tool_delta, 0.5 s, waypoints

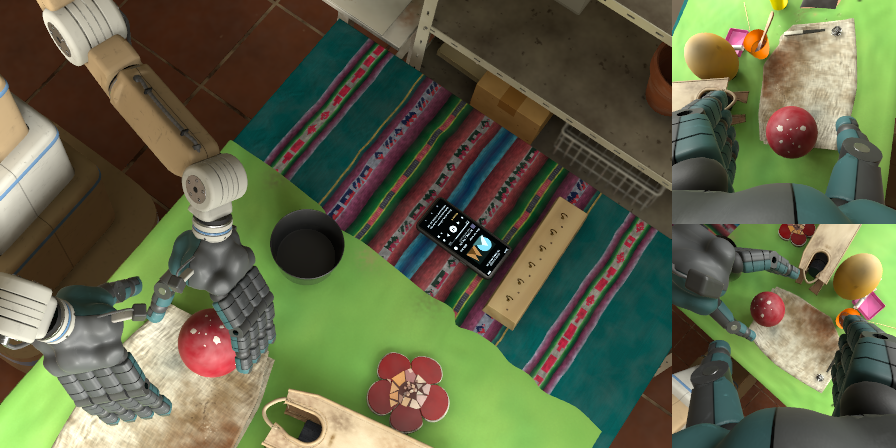R -214 1520 381, 42 91 4, 10 0 -100, 156, tips 0 -96 181, 43 93 184, 14 93 184, -14 93 184, -43 93 184. L -114 1642 447, -6 79 -61, -91 20 36, 156, tips 0 93 181, 43 -89 184, 14 -89 184, -14 -89 184, -43 -89 184. Camera 1802, 5 93 36, 100 -6 0

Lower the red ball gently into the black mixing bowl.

R500500500 L478508551500500500461t500480500i500522500m500522500r500522500l500522500
